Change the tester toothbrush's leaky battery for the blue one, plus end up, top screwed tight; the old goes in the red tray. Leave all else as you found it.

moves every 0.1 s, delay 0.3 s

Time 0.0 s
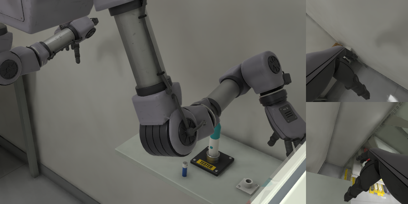C531 R585655446504600501555498416096t515488623i526605624m505606625r484606622l460602603e508614412 L430654593502600504539503408096t515512623i526395624m505394625r484394622l460398603e398621498

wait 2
Rr501490501l500498501
Rr504458494l505476507
Rr505436467l511447495
Rr504447447l512439468
Rr501475456l508459453
Rr500495477l502487464
Rr500499493l499501484
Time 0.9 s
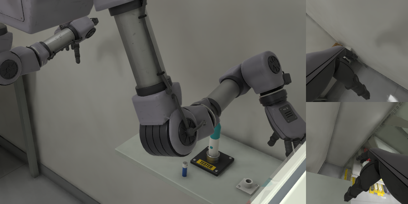C531 R585655446504600501555498416096t515488623i526605624m505606625r487565615l466577610e508614412 L430654593502600504539503408096t515512623i526395624m505394625r484394622l460398603e398621498

Rr500500494l500501494
R495501503501498499500t500503501i500497501m500496500l500500496
R487504507503494498500t500507501i499493501m500493500
R474506513506489497500t500510501i499490501m500490500
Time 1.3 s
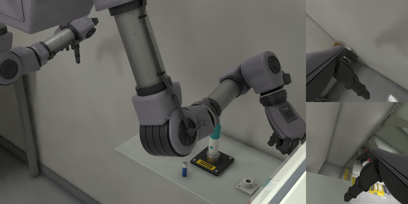C531 R585655446504600501555498416096t515488623i526605624m505606625r489539570l473537564e508614412 L430654593502600504539503408096t515512623i526395624m505394625r484394622l460398603e398621498

R463505517509484495500t500511501i499489500m500489500
R454498519512482493500t500511500i499490500m500489500
R448488518514481490500t500511500i499490500m500489500
R450478513514483489500t500506500i500498500m500497500
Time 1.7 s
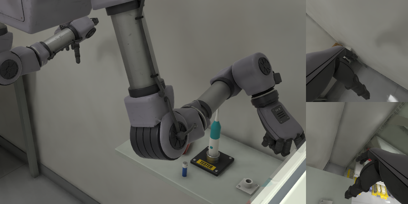C531 R580656449507600505562500421089t515494624i525598626m505600625r489540566l473537560e501616410 L430654593502600504539503408096t515512623i526395624m505394625r484394622l460398603e398621498

R458472507512486490500t501520499i499490500m500490499r500501498l500500498
R471473503509490492500t500502500i500499500m500498500r500501500l500501500
R482479501506494494500t500503500m500497500
R490487500503497496500t499493500i500502500r500500501l500500501
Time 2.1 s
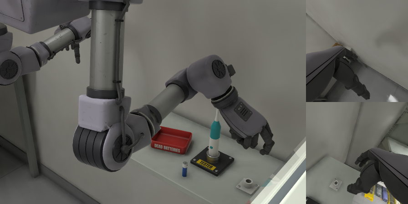C531 R560651457515595526580503440065t515507624i524587626m505587625r489540566l473537560e474614403 L430655593502600504539503408096t515512623i526395624m505394625r484394622l460398603e398621498

hold
R499499500
Rt500499500
hold
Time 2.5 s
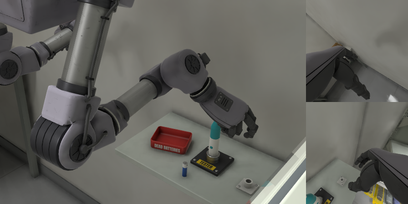C531 R551642458521591536586500449058t515512625i524585626m505584625r489541566l473538560e459609399 L430655593502600504539503408096t515512623i526395624m505394625r484394622l460398603e398621498

B502504500
B508515500
B515530500
B521543501
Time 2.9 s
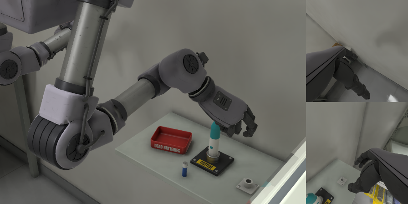C531 R551642458521591536586500449060t515509624i524585626m505584625r489541566l473538560e459609399 L430655593502600504539503408096t515512623i526395624m505394625r484394622l460398603e398621498

B524548501
B524548501
B521541500
B515531500
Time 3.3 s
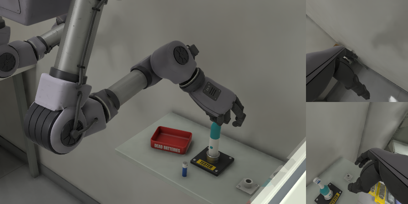C531 R546642469521591536586500449060t515509624i524585626m505584625r489541566l473538560e454609410 L425655603502600504539503408096t515512623i526395624m505394625r484394622l460398603e393621509

B507515500
hold
hold
hold
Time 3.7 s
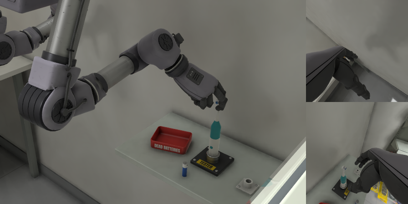C531 R538642488521591536586500449060t515509624i524585626m505584625r489541566l473538560e446609428 L417654623502600505539504408096t515512623i526395624m505394625r484394622l460398603e385621527

hold
hold
hold
R502510504500505500500t500502500i500499500m500498500
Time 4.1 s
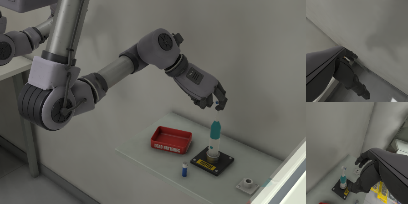C531 R538642488521591536586500449060t515509624i524585626m505584625r489541566l473538560e446609429 L417654623502600504539503408096t515512623i526395624m505394625r484394622l460398603e385621528

R504522509500512500500t500506500i500495500m500494500
R507532514500525500500t500509500i499492500m500491500
R509537516500537500500t500510500i499490500m500493500
R511536518500546500500t500504500i500495500m500495500
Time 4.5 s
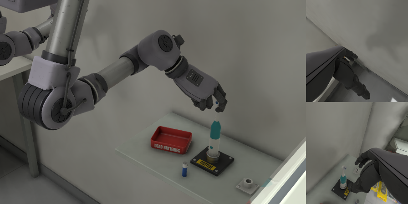C531 R539644489523591535584500445059t515510624i524584626m505583625r489541566l473538560e446610431 L417655622502600504539503408096t515512623i526395624m505394625r484394622l460398603e385621528

R511533516500548500500t500503500i500495500m500496500
R512530513500548500500t500502499i500496499m500498499
R512528510499548500500t501515497i499490498m500493498r500500498l500500498
R510521506499540500500t500501500i500499500m500499500r500499500l500500499
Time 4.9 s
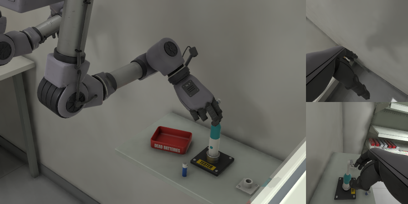C531 R543659495538591518543501410041t515519625i523575626m505575625r489541566l473538560e449618456 L417654623502600504539504408096t515512623i526395624m505394625r484394622l460398603e385621528

R508515502499530500500t500506499i500497500m500497500
R504510499500519501500t500494502i500504501m500503502l500500501
R503505500500511501500t500496501m500502501r500500501
R501502500
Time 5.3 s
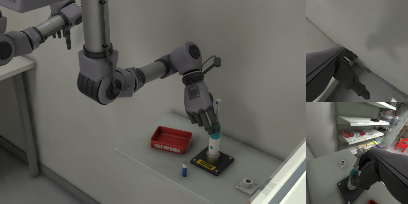C531 R548670498542590493482500402029t515525623i523570625m505570624r489540565l473538558e468621475 L417654623502600504539503408096t515512623i526395624m505394625r484394622l460398603e385621528

R500501500500501500500i500501500
hold
hold
Rt500503500i500497500m500498500
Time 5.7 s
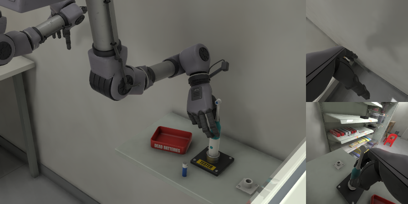C531 R549672498540591486469499405036t515521625i523572626m505572626r489540566l473538559e475621479 L417654623502600504539503408096t515512623i526395624m505394625r484394622l460398603e385621528

R501500500501499500500t500507500i499494500m500494500
Rt500510500i499491500m500491500
R500500500500499500500t500511500i499492500m500489500
R500500500500498500500t500500499i499494500m500499500
R500500500t501509498i500495499m500495498
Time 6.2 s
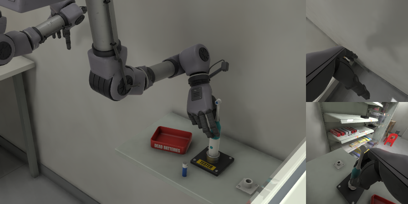C531 R549672498540591487469500405032t515523625i523570626m505571626r489540566l473538559e475621479 L417654623502600504539503408096t515512623i526395624m505394625r484394622l460398603e385621528

R500500500500499500500t502525491i499488496m500488494r500500498l500500498
R500500500500499500500t504539483i499482492m500481491r500500497
R500500500500496500500t503532487i499485494m500484493l500500497
R499499500500493500500i499484494m500484493r500500497
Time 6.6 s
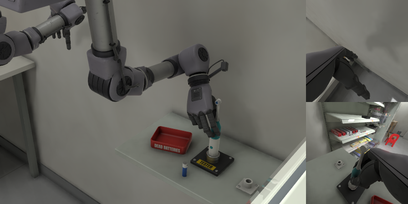C531 R549672498541591488471500404023t515527625i522564626m505566626r489540566l473538559e475621478 L417655622502600504539503408096t515512623i526395624m505394625r484394622l460398603e385621528

R499499500500490500500r500500497l500500498
R499499499500487500500t503535485i499482493m500482492l500500498
R499499499500482500500t503539482i498480492m500480491r500500497l500500498
R499499499500477500500t503542479i498478491m500479490l500500498
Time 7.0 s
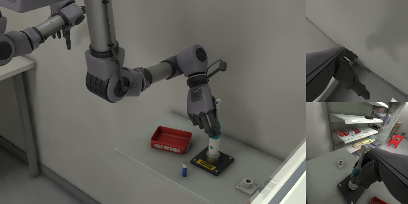C531 R549672498541591491478500402021t516529624i522564625m505565625r489540563l473538556e473621477 L417655623502600504539503408096t515512623i526395624m505394625r484394622l460398603e385621528

R499499498500470499500r500501497l500501498
R500499497500463499500l500501498
R500500496500454500500r500501498l500501498
R501500496500447500500
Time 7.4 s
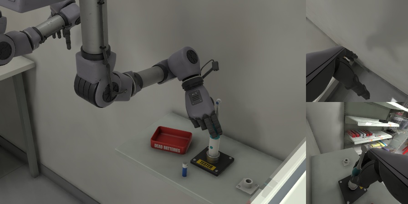C531 R549672498542591502505500400020t517529624i522563625m505565625r489540559l473538554e467621472 L417654623502600504539503408096t515512623i526395624m505394625r484394622l460398603e385621528

R501499496501442500500
R502500496501442500500i498479492r500501499l500501499
R503500496500442499500
R503499497500443499500
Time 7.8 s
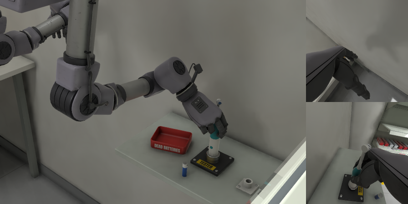C531 R549672498531591528567500426020t516529624i522563625m505565625r488541557l473539552e456619454 L417654623502600504539503408096t515512623i526395624m505394625r484394622l460398603e385621528

R503499497501447500500
R503499498501453500500
R504500498500457500500
R504500498500460500500
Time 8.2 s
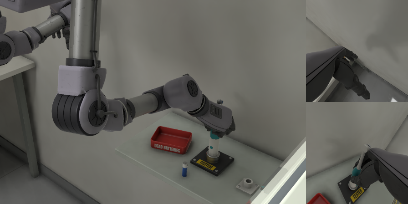C531 R549672498500591542600500499020t516529624i522563625m505565625r488542556l472540551e464611426 L417654623502600504539503408096t515512623i526395624m505394625r484394622l460398603e385621528

R504500498500461500500
R504500499499461500500
R504500499499459500500
R504500500499457500500
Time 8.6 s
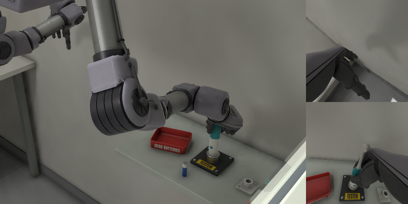C531 R548672498476590535583500556020t516529624i522563625m505565625r488542556l472540551e485600412 L417654623502600504539503408096t515512623i526395624m505394625r484394622l460398603e385621528

R504500501500453500500
R504500501500448501500
R503499502500448501500
R503499502500455500500t502542479i498478491m500479491r500501499l500501500
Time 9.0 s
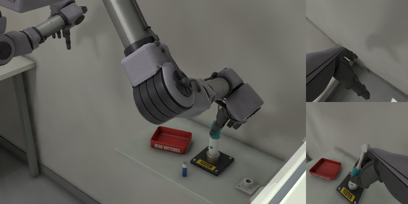C531 R548672498461591515537500593020t516529624i522563625m505565625r488542556l472540551e505594414 L417655623502600504539503408096t515512623i526395624m505394625r484394622l460398603e385621528

R502499502500466500500
R502499502500475500500
R503499501499485500500
hold
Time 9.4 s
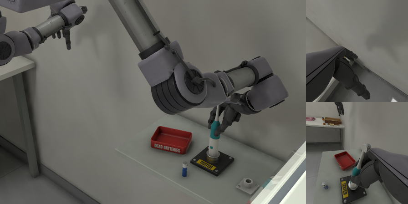C531 R548672498459591491477499597020t516529624i522563625m505565625r488542556l472540551e514603435 L417655623501600504539504408096t515512623i526395624m505394625r484394622l460398603e385621528

hold
R503499501500500500500
R501500500
hold
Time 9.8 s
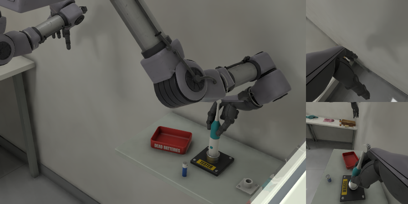C531 R548672497462591481454500589020t515529624i522563625m505566625r488543555l472540551e516606445 L417655623502600504539503408096t515512623i526395624m505394625r484394622l460398603e385621528

hold
hold
hold
R500500500
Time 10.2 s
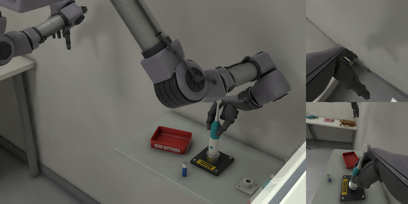C531 R548671497462591481454500589020t514530624i522563625m505566626r488543555l472540551e516606444 L417655623502600504539503408096t515512623i526395624m505394625r484394622l460398603e385621528

hold
hold
hold
Rt506541480i498479491
hold
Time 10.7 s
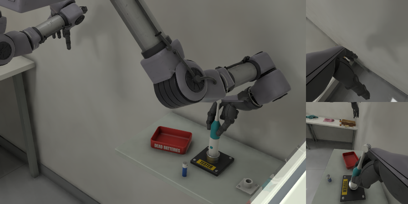C531 R548671497463591481454500589020t513530624i522563625m505566626r488543555l472540551e516606444 L417655623502600504539503408096t515512623i526395624m505394625r484394622l460398603e385621528

hold
R500500500
Rt505532487i499484494m500482493
R502500501t501511497i500494498m500494498
R504500501500501500500t500499500i500501500m500500501
Rm500501500
R503500501500502500500t499500500
R502500500500503500500t499500499i500500499m500500499
R501500500500506500500t499498499i500502499m500502499
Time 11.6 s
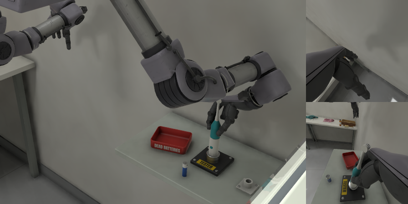C531 R548671497462591481454500589023t514528624i522564626m505567626r488543555l472540551e516606444 L417654623502600504539503408096t515512623i526395624m505394625r484394622l460398603e385621528

R501500499500513500500t500494499i501505499m500506499r500499503l500499502
R502500498500522500500t501494500i501506500m500506499r500499505l501498505
R501500496500538500500t502496501i500504501m500503500r500499505l501497506
R500501496500551500500t501500500m500499500r500499505l500498506
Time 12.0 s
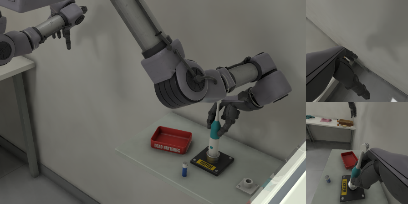C531 R549672498461591483459500591026t513526624i522566625m505569626r488543555l472540551e516605443 L417654623502600504539503408096t515512623i526395624m505394625r484394622l460398603e385621528

R498501495500554500500t501502500i500499500m500497500r500499505
R498500497500551500500r500499505
R498500499501548499500l500500501
R497500499502542499500r500499502
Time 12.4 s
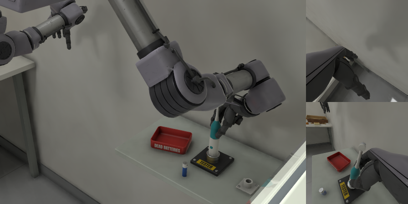C531 R549672497458591503508501600037t514521624i523572626m505573625r488542561l473537557e512598424 L417655623502600504539503408096t515512623i526395624m505394625r484394622l460398603e385621528

R496499499501539499500
R497499500501539499500
R497500500501539499500
R497501500500540499500
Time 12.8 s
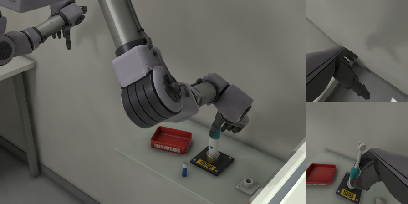C531 R549672497469591528569501573033t515523624i523571625m505571625r489540566l473537559e497595410 L417654623502600504539503408096t515512623i526395624m505394625r484394622l460398603e385621528

R497501500500543499500
R497500501500550500500
R496501502500558500500
R497500503500562499500
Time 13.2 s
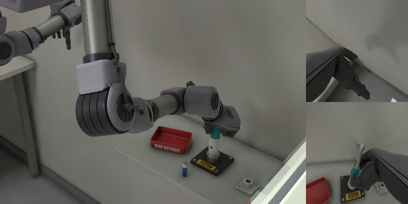C531 R549672497489591541597501524033t515523624i523571625m505571625r489540566l473537559e475605415 L417655623502600504539503408096t515512623i526395624m505394625r484394622l460398603e385621528

R497500504499562499500
R498500503499562500500
R498500504499562500500
R499499505499562500500
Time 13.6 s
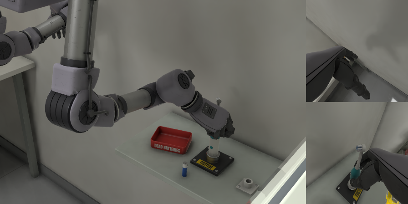C531 R549672497521590537586501449033t515523624i523571625m505571625r489540566l473537559e457616438 L417654623501600504539503408096t515512623i526395624m505394625r484394622l460398603e385621528

R499499505499557500500
R500498503499545501500
R500499501498530501500
R499499500499516501500
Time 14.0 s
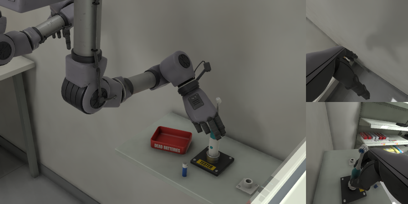C531 R549672497541590512527501404033t515523624i523571625m505571625r489540566l473537559e463621467 L417654623502600504539504408096t515512623i526395624m505394625r484394622l460398603e385621528

R499500501
hold
hold
R500499500500499500500t500501500i500498500m500498500
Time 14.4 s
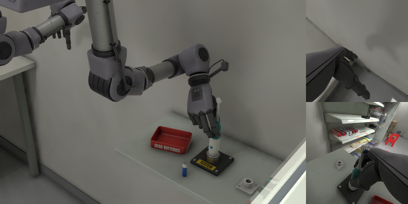C531 R549671497541590487469501405033t515523624i523571625m505571625r489540566l473537559e475621479 L417654623502600504539503408096t515512623i526395624m505394625r484394622l460398603e385621528

R500500500t500505500i499494500m500494500
R500500500499499500500t500508500i500495500m500491500
R500500501499499500500t500509500i500495500m500495500
R500500500500498500500t500498500i500495500m500500499
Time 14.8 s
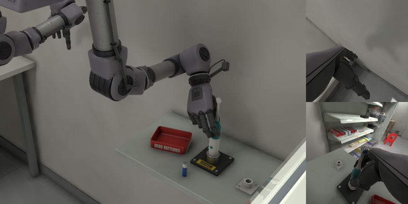C531 R549672498540591487468500405033t515523624i523571625m505571625r489540566l473537559e475621479 L417655623502600504539503408096t515512623i526395624m505394625r484394622l460398603e385621528

R500500500500497500500t501507498i500496499m500495498
R500500499500491500500t502523492i499489496m500486494r500500497l500501498
R500500499500482500500t504537484i499484493m500481492l500500497
R499500498500467500500t503529489i499487495m500484493r500500497
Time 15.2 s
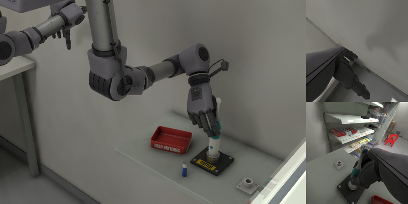C531 R549671498540591487470500404025t515526625i522565626m505567626r489540566l473537559e475621479 L417654623502600504539503408096t515512623i526395624m505394625r484394622l460398603e385621528

R499500497500453500500t503531488i499487495m500483493r500500497l500500498
R499500496500445500500t504534486i499485495m500481492r500500497l500500498
R500500496500445500500t504538483i499483494m500479491l500500498
R501500496500445500500t504540481i499482493m500479490r500500497l500500498
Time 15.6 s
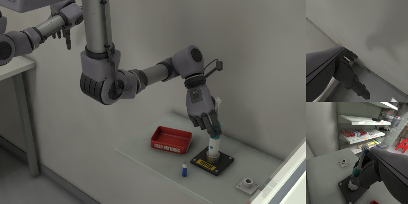C531 R549672498542591495488500401021t515528624i522563624m505566625r489540564l473538557e468621473 L417654623502600504539503408096t515512623i526395624m505394625r484394622l460398603e385621528

R502500496501444500500l500501498
R502500496501443500500r500501497l500501498
R502500496501443500500
R503500497500447500500
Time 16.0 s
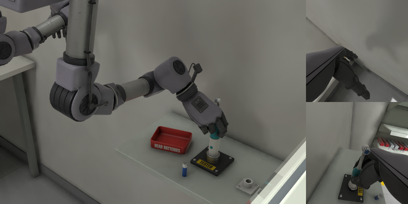C531 R549671498530591528568500427020t515528624i522562625m505565625r489540560l473538554e456619450 L417654623502600504539503408096t515512623i526395624m505394625r484394622l460398603e385621528

R503500497500450500500r500501499l500501499
R503500497500454500500
R504500497500459500500t505539482i499483494m500480491r500501499l500501499
R504501498500460500500
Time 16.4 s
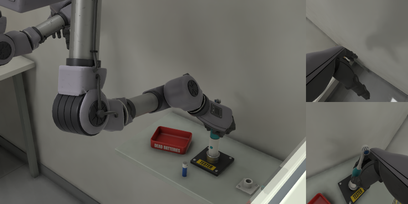C531 R549671498500591542600500498020t515528624i522562624m505565625r488541557l473539552e466610423 L417654623502600504539503408096t515512623i526395624m505394625r484394622l460398603e385621528

R504501498500461501500
R504501499499461501500t503538482i499484493r500501499l500501499
R504501499499461500500t502537483i499484494m500481492
R504501500499455500500
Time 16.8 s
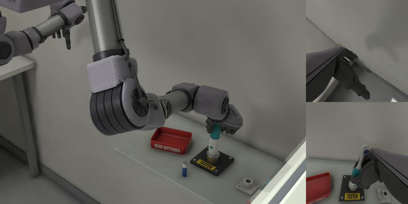C531 R548671498476591535583500556020t516528624i522562625m505565625r488542556l472540551e488599411 L417654623502600504539503408096t515512623i526395624m505394625r484394622l460398603e385621528

R504500501500448501500
R503500502500444501500
R503500502500445501500
R502499502500457501500
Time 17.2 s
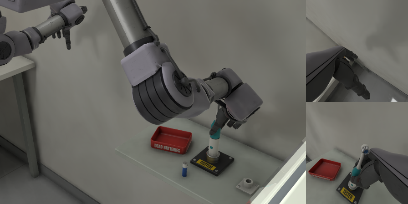C531 R548672498461591515538500593020t517528624i522562625m505565625r488543555l472541551e507595415 L417655623502600504539503408096t515512623i526395624m505394625r484394622l460398603e385621528

R502499501500471500500
R503500501499485500500
R503500501
Rt501536484
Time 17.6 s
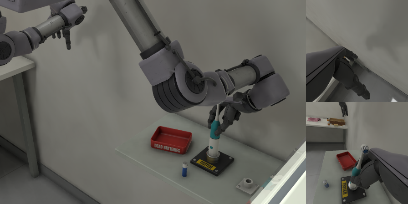C531 R548671498460591486466499594020t516529624i522563625m505565625r488543555l472541550e515604439 L417654623501600505539504408096t515512623i526395624m505394625r484394622l460398603e385621528

hold
R501500500500500500500
hold
hold
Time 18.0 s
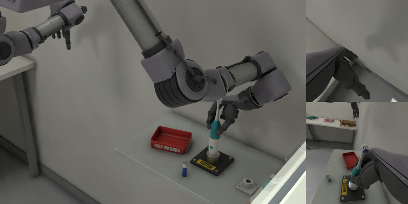C531 R548671497462590481454500589020t516529624i522563625m505566625r488543555l472541550e516606445 L417655623502600504539503408096t515512623i526395624m505394625r484394622l460398603e385621528

hold
R503500501t503531487i499485494m500481492
R503500501500501499500t501515496i500493498m500491497
Rt500499500i500499500m500499500
